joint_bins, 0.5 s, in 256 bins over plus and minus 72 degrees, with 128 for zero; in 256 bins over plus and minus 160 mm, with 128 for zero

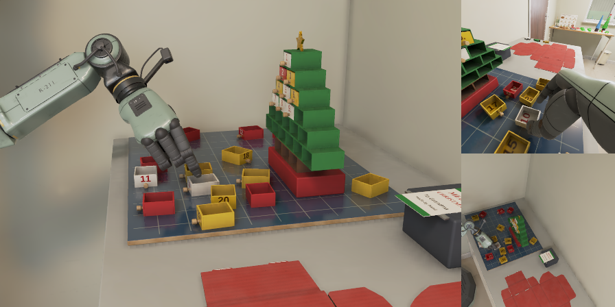R joints -5 -10 129 -39 -91 92, 500 -96 69, 50 1 -87, 3 -100 0, 28, tips 19 23 148, 20 89 150, 8 52 89, -13 48 80. Torso joints 636. Base. Camera 380 -938 363, 22 93 -31, 97 -23 -1

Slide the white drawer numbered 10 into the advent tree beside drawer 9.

128 129 127 128 128 128 65 128 128 128 128 128 128 128 128 128 128 128 128 128 125 128 128
